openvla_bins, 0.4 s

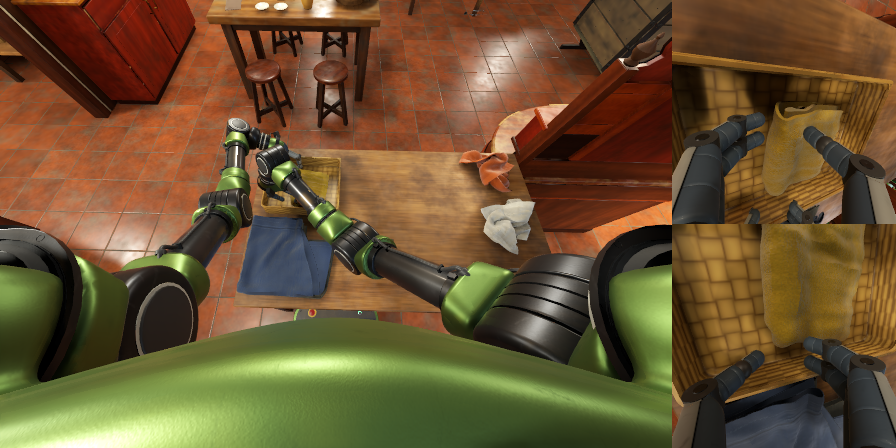R -181 -100 858, 29 34 90, 96 -6 -28, 42, tips 0 -30 145, 12 29 146, -12 29 146. L -176 -232 917, 42 38 82, 91 -14 -39, 42, tips 0 30 146, 12 -29 147, -12 -29 146. Base. Head 0 66. Camera 1612, 0 -41 -91

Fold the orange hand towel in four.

165 121 84 129 95 141 85 128 128 128 128 128 128 128 128 128 127 118 83 128 100 139 85 128 128 128 128 128 128 128 128 128 128 128 128 128 128
